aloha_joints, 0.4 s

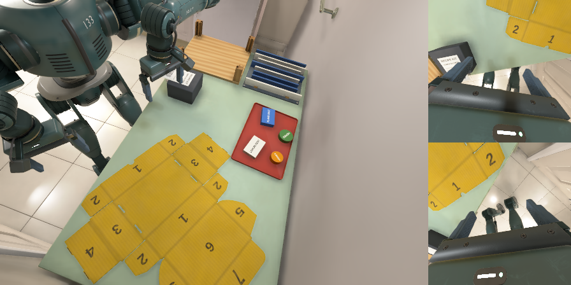R joints 91 61 -70 122 -78 100 -99, 374 -223 988, 6 11 -99, -29 -95 -12, 110. L joints 117 34 -92 104 115 -98 71, 401 112 1052, 0 0 -100, 0 -100 0, 110. Torso joints 316. Base. Camera 804 -179 1554, -28 44 -85, 72 68 12
[2.043, 0.595, -1.600, 1.815, 2.009, -1.703, 1.244, 1.00, 1.589, 1.064, -1.221, 2.137, -1.364, 1.752, -1.736, 1.00, 0.316, 0.000, 0.000, 0.000]

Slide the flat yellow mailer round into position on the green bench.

[2.044, 0.595, -1.599, 1.814, 2.010, -1.703, 1.243, 1.00, 1.710, 0.981, -1.339, 2.126, -1.389, 1.785, -1.717, 1.00, 0.316, 0.000, 0.000, 0.000]
